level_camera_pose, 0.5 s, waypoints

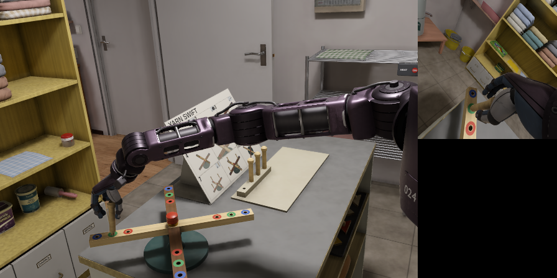R -286 514 821, -1 100 -1, -95 -1 32, 32, tips 13 17 104, 20 61 105, 5 62 106, -9 34 55, -18 33 50. Base. Camera 666, -3 38 93, 100 7 0
R429629455499600499405499532032t500500500i500500500m500500500r500500500l500500500 B500500500

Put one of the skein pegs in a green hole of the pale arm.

R430626456500600500405500533030t500503500i500497500m500497500l500500499
